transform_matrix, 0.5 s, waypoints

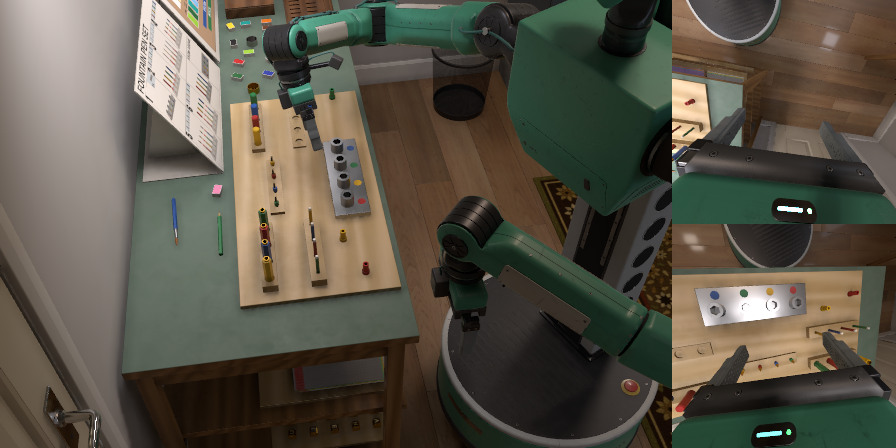R 454 -410 172, -4 34 -94, 33 89 31, 110. L 532 178 244, 0 0 -100, 42 91 0, 110. Base. Camera 1037 690 1230, -34 -59 -73, -85 53 -4
right matrix: -0.944 0.328 -0.041 0.454 0.295 0.893 0.341 -0.410 0.149 0.310 -0.939 0.172; gripper: 0.110
left matrix: -0.907 0.420 0.003 0.532 0.420 0.907 0.000 0.178 -0.002 0.002 -1.000 0.244; gripper: 0.110
base: 0.000 0.000 0.000

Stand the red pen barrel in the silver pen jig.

right matrix: -0.935 0.352 -0.050 0.567 0.344 0.930 0.127 -0.272 0.091 0.101 -0.991 0.199
left matrix: -0.907 0.420 0.003 0.532 0.420 0.907 -0.001 0.179 -0.003 0.001 -1.000 0.244
